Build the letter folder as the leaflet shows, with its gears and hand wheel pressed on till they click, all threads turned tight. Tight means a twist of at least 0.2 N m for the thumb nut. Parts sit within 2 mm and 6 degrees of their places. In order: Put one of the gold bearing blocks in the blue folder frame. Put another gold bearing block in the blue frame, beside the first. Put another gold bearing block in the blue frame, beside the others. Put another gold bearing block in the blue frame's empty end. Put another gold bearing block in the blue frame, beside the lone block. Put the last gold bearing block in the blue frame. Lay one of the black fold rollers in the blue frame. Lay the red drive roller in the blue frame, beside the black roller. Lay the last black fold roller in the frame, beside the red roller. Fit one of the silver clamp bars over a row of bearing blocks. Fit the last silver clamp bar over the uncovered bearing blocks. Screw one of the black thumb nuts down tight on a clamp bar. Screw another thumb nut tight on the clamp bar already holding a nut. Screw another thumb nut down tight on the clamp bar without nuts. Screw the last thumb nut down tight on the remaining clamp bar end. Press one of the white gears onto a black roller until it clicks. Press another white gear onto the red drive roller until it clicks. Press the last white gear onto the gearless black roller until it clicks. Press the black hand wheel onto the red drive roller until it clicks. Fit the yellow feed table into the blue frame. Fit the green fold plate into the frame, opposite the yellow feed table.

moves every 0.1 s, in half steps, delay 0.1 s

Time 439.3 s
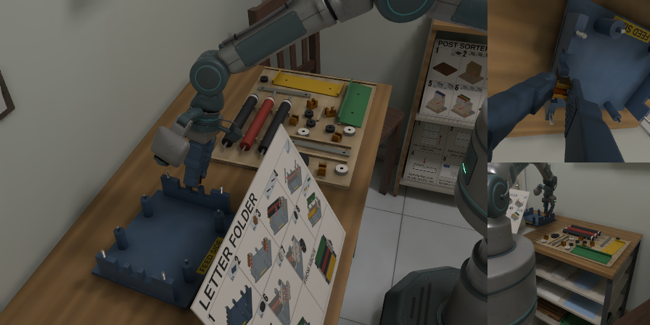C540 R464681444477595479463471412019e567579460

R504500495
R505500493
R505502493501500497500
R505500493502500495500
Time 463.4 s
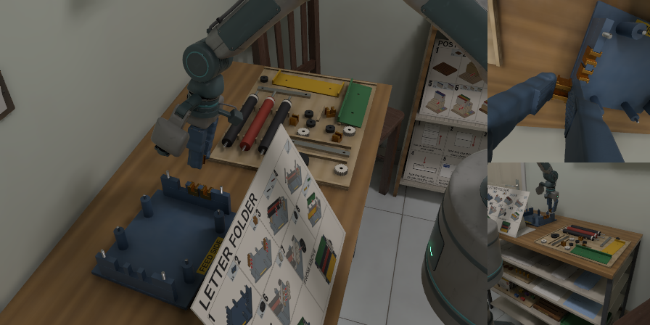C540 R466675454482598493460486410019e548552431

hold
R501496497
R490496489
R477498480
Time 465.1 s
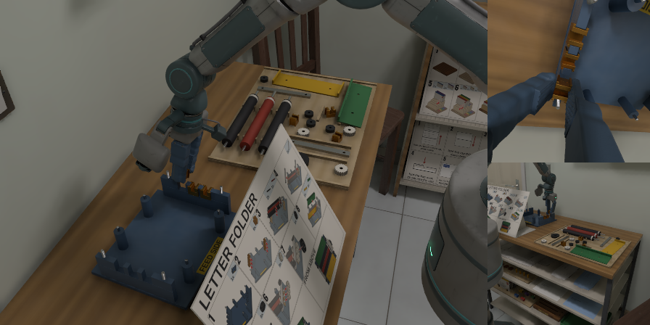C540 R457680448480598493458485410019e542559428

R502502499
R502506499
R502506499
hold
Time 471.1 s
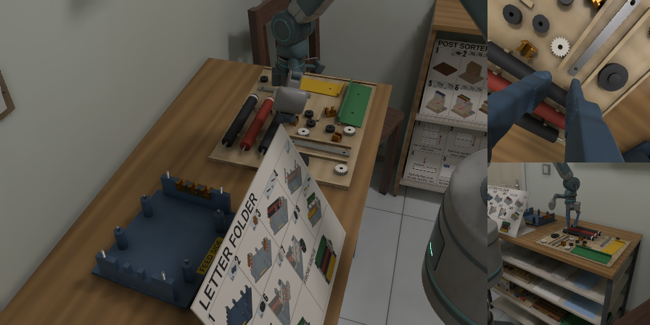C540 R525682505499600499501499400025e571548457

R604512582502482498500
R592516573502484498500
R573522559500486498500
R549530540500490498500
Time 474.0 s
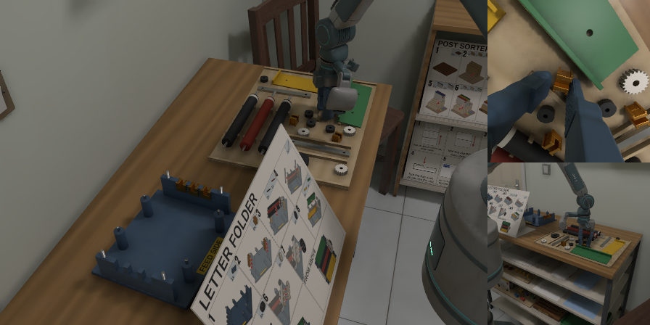C540 R552698528500600500518500402025e582559476

hold
R500498498
hold
R500494498
R500476498
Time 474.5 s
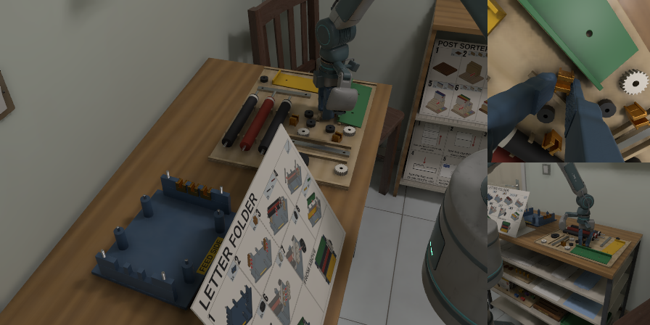C540 R553698528500600500518500402018e582559476

R500452498500496500500
R502426498500488500500
R499408496502478500500
R482398480502466500500
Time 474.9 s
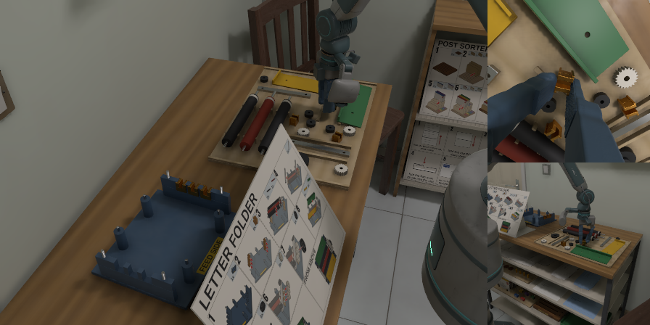C540 R552690528500600501521501402018e583554473

R459404460502456499500
R431434436503452499500
R413470420503454499500
R405492411503456499500
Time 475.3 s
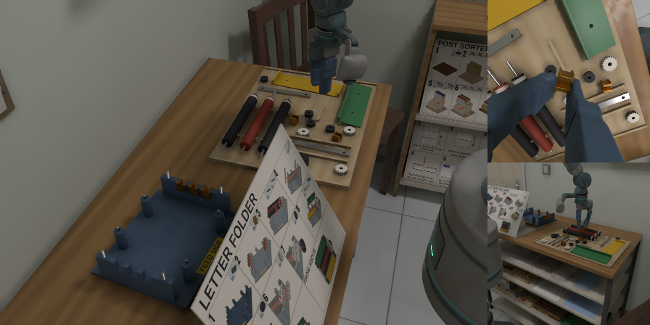C540 R543672519500600503551503414018e581542459

R403496411503456499500
R405496411503456500500
R404498409503458500500
R404498409503458500500
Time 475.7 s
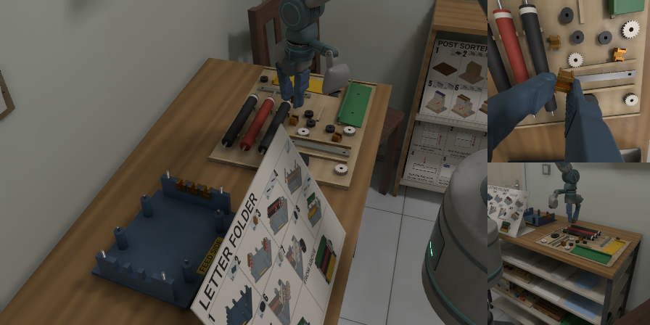C540 R523672501500600505575504434018e571541449

R403498408504456499500
R407496406504454499500
R410496404503454498500
R412496402502452499500
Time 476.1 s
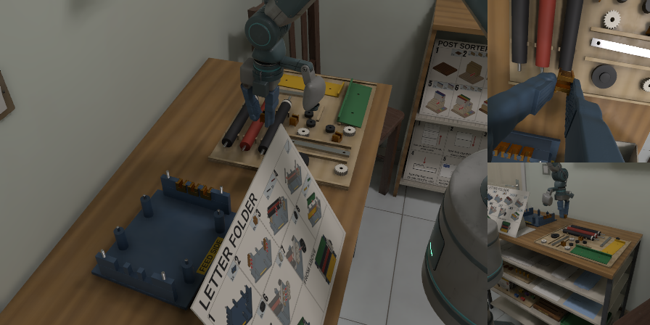C540 R504672483499600508592504460018e562542438

R414498400504452499500
R416498399504452499500
R419496397504450497500
R421496396504450496500
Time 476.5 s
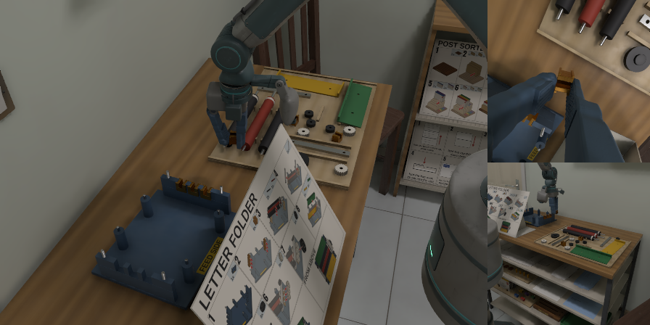C540 R486672463498599511600503493018e553545427

R424498393504448496500
R428498390504448496500
R431498389505446497500
R434496388505446495500
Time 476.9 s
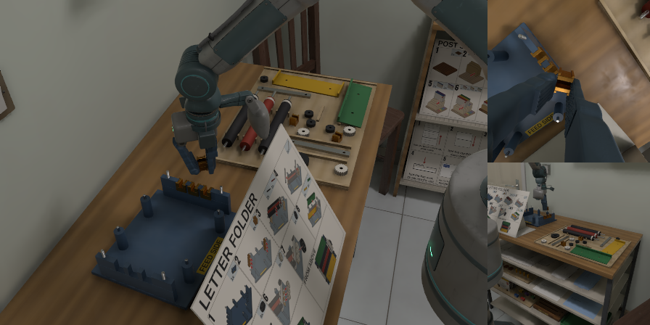C540 R471672441498599513596498529018e545550415

R435498387506446496500
R436496387506446496500
R437498387506444494500
R439498388505444494500
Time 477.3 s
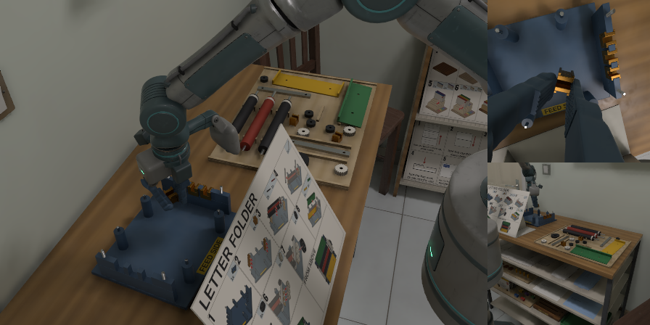C540 R457672417496599516577493563018e539557402

R439502391505446494500
R448510404504454496500
R459520423503464498500
R474532452500476500500
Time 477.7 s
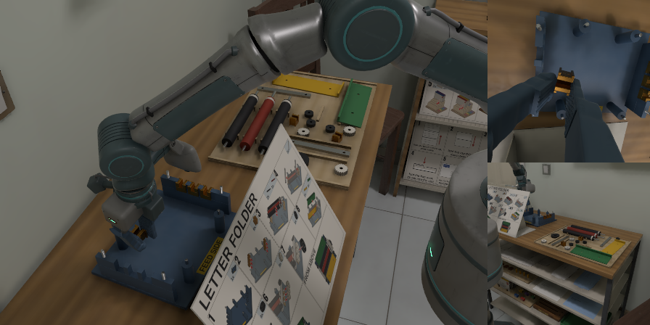C540 R446673398495598519553487584018e534565393

R487534477500486500500
R496522493
hold
hold
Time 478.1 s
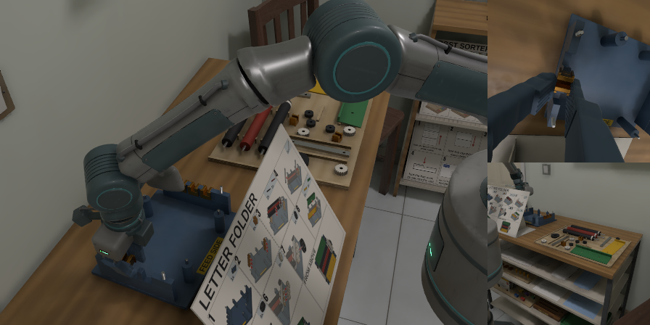C540 R442680391494598519542485590018e531573389

hold
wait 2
R505496502
R506496504
hold
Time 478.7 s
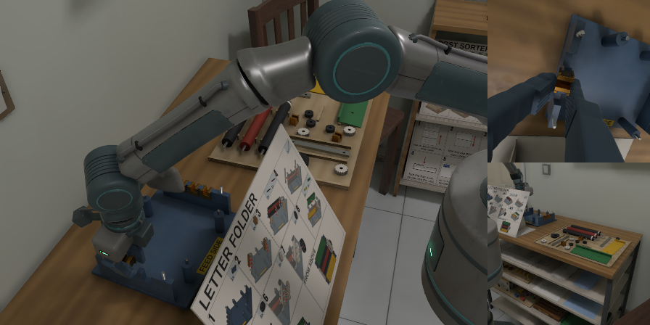C540 R443679391494598519542486590018e531572389

hold
hold
R507500501502504504500
R511504499504506505500
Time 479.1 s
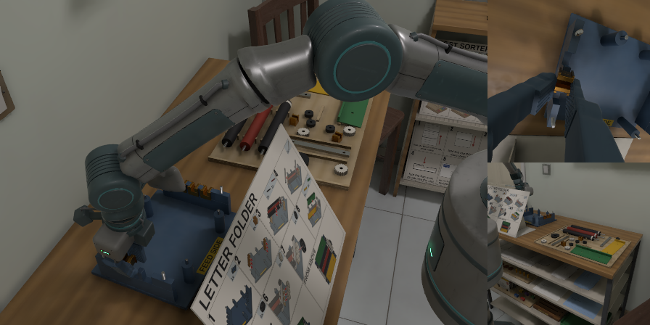C540 R443680392493598519543486589018e532572389

R510504497
R506502499503502501500
R504504503
R504506503
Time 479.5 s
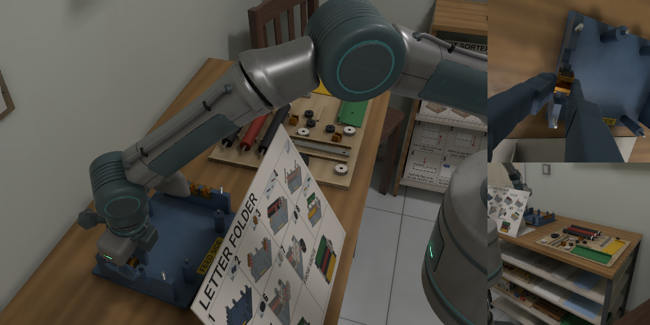C540 R444681391492597521545484588018e532572388

R504504503
R505502502
R508500503
R509498504
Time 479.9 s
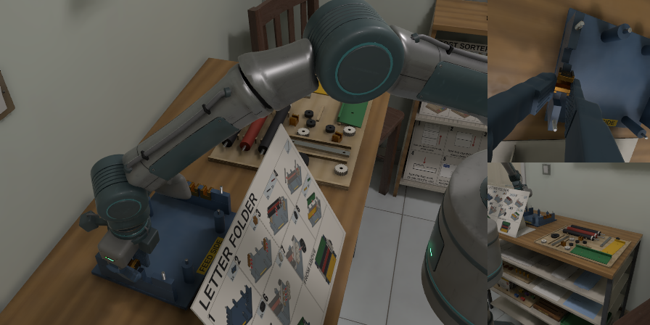C540 R444682391492597521545484588018e532572389

R509498504497500499500
R507498505495500498500
R507500505488500495500
R507502505482500491500
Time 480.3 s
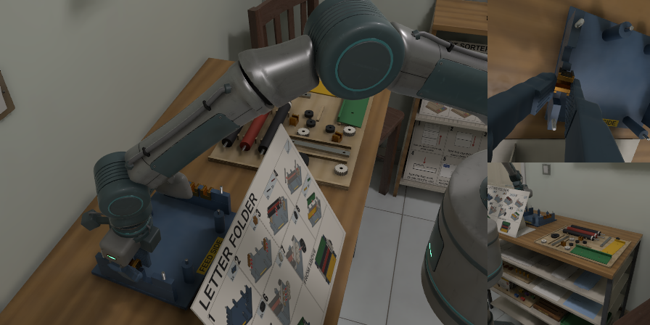C540 R444683392493598517545488589018e532571390

R505506506477500490500
R505510504479500490500
R504508504488500495500
R504502504496502497500
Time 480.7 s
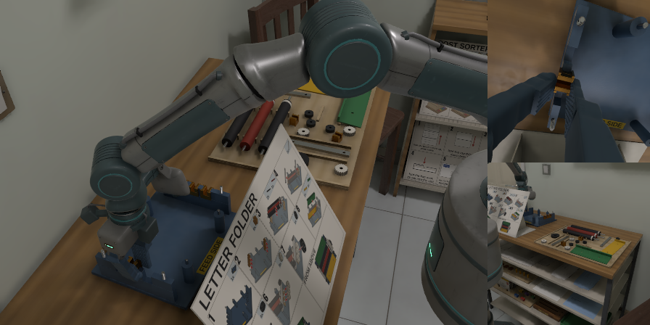C540 R444684392498600503544498590018e530574394

hold
hold
R504506504
R504514503
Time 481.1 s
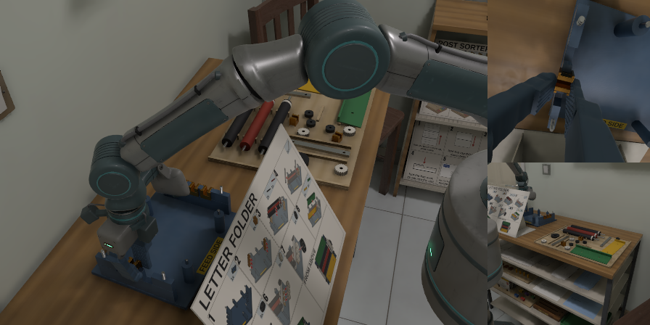C540 R444684392499600502544499590018e530575395

R504518503
R504514503
R504508503
hold
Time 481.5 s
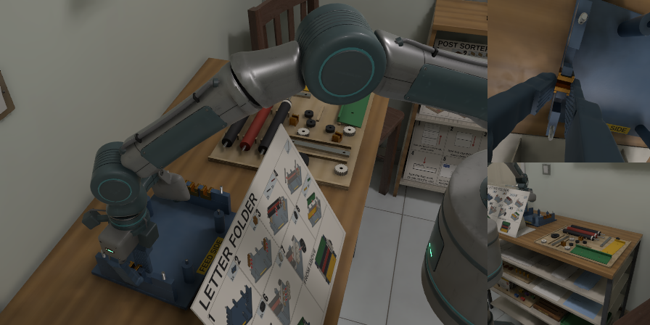C540 R444688392499600502545498589018e529577395

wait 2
R504498503500500500510
R504498503500500500509
hold
R503496501
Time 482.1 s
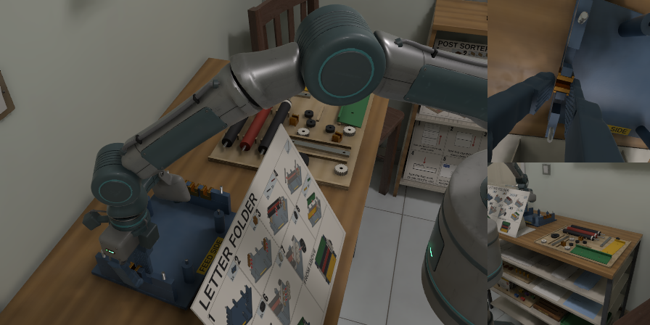C540 R444688392499600502545498589028e529577395

R503492501
R504488503
R504474504
R504452504
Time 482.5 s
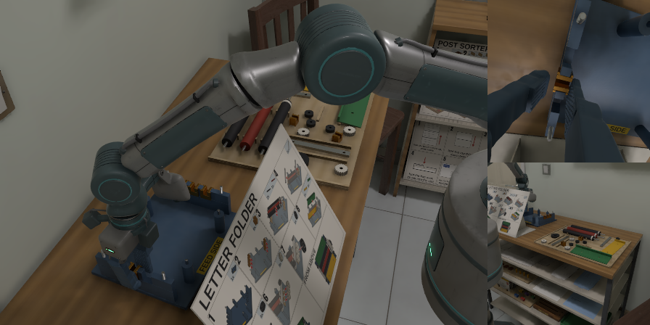C540 R444688392499600502545498589027e529577395

R504448503
hold
R503492501
hold
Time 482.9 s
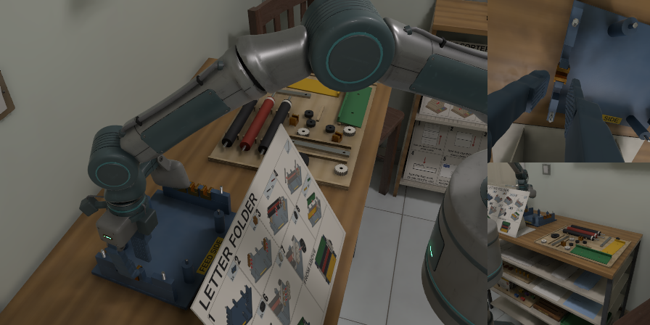C540 R445680392499600502545498589027e531572396

hold
R509476509500504500497
R520458521500510500500
R539452550499522498500
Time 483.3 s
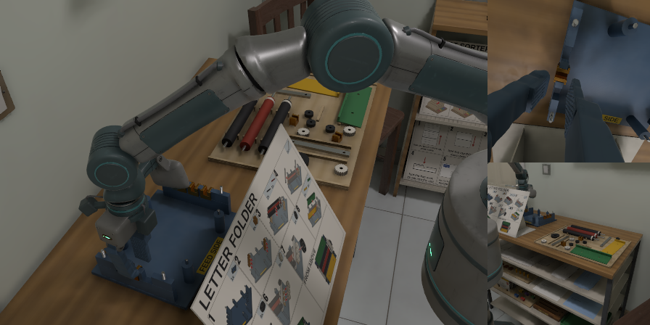C540 R445680393499600503545498589027e531572396

R560468577498532496500
R574482600498540497500
R580492605498544497500
R582496606499546496500
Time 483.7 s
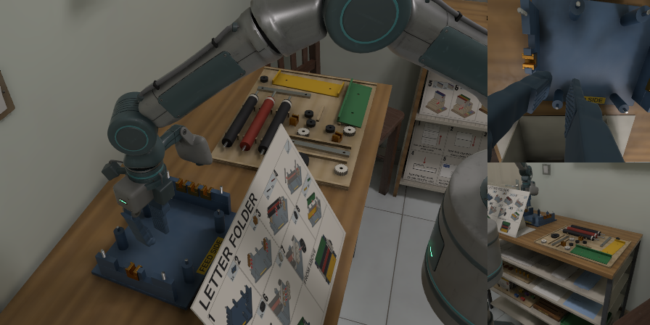C540 R457673409501600501565498576024e539557406

R581498607499546496500
R585496606498546496500
R587496604500546497500
R591496599500544496500
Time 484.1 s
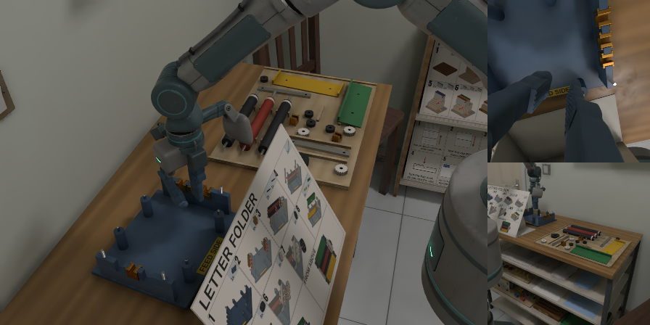C540 R473673431503600499586498551024e547549418

R593498597500542496500
R596496594500540496500
R597496591499538496500
R601498587502538494500
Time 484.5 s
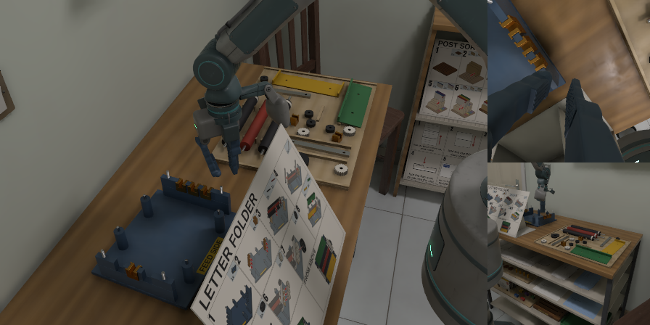C540 R491673450505600497597496523024e556543428

R603498586501538494500
R607498582501536494500
R608496578500534494500
R609498575502534494500
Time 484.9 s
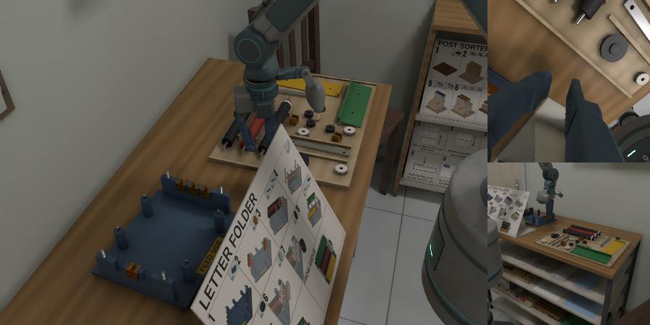C540 R509673466506600496600494500024e563540436

R610496574502534496500
R611498574501532496500
R611498574503532495500
R607502571502532493500
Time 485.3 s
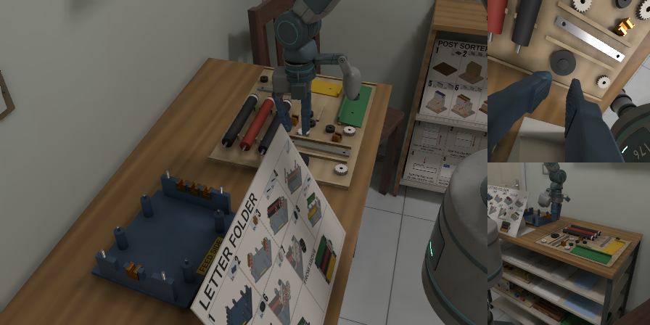C540 R534673483508600494596491474024e576536446

R604506567502532493500
R587524556502530493500
R566542542502528495500
R541558526502524495500
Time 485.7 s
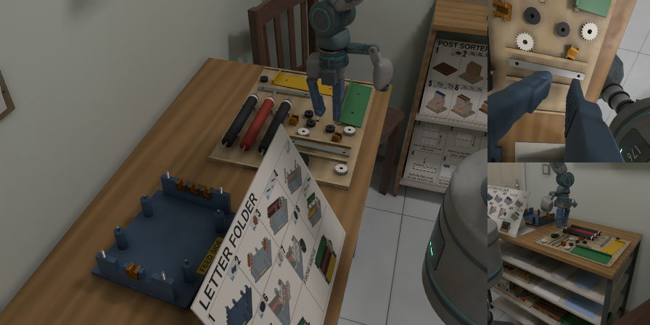C540 R552675495509599492589488455024e583537453

R523564514502522496500
R509558503502516496500
R503546498503512498500
R500526497
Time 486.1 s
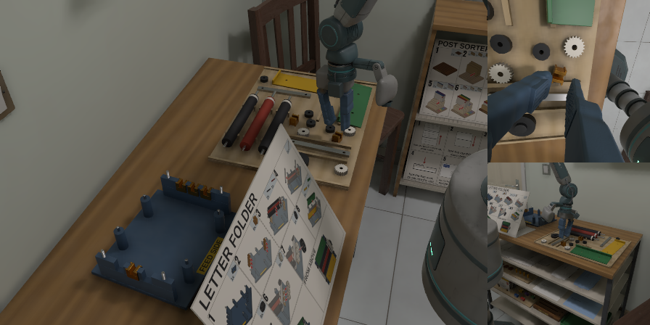C540 R557689499511599491580486441024e580545463

hold
hold
hold
hold
